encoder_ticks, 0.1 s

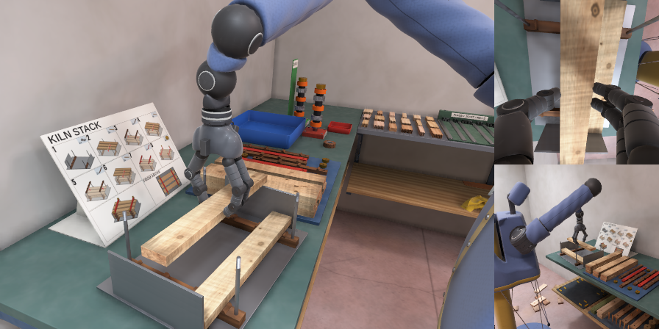R joints 123 6 -113 108 -62 27 3, 628 138 1011, -2 -1 -100, -99 -16 2, 52, tips 0 -38 176, 15 36 178, -15 36 178. Torso joints 623. Base. Camera 193 617 1372, 55 -74 -39, -79 -61 5
3453,2116,768,3280,1341,2354,2081,52,0,-38,176,15,36,178,-15,36,178,623,0,0,2048

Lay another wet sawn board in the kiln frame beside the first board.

3424,2109,750,3285,1356,2317,2088,37,0,-16,170,15,18,174,-15,18,174,622,0,0,2048
